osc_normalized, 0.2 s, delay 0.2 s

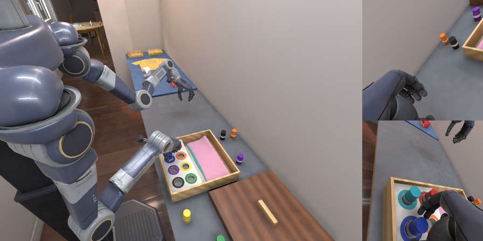R 360 25 94, 0 0 -100, 63 78 0, 44, tips 15 17 124, 24 76 125, 6 76 125, -10 40 65, -22 39 59. L 587 353 177, 0 0 -100, -90 44 0, 36, tips 15 -22 124, 21 -72 125, 4 -72 125, -13 -72 122, -27 -74 109. Base. Camera 212 -505 750, 29 72 -63, 93 -38 -1

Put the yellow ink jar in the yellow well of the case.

[0.000, -0.044, 0.111, 0.000, 0.001, -0.014, 0.09, 0.000, 0.000, 0.000, 0.000, 0.000, 0.000, 0.000, 0.000, 0.000, 0.000, 0.000, 0.000, 0.000, 0.000, 0.000, 0.000, 0.000, 0.000, 0.000, 0.000, 0.000, 0.25, 0.000, 0.000, 0.000, 0.000, 0.000, 0.000, 0.000, 0.000, 0.000, 0.000, 0.000, 0.000, 0.000, 0.000, 0.000, 0.000, 0.000, 0.000]
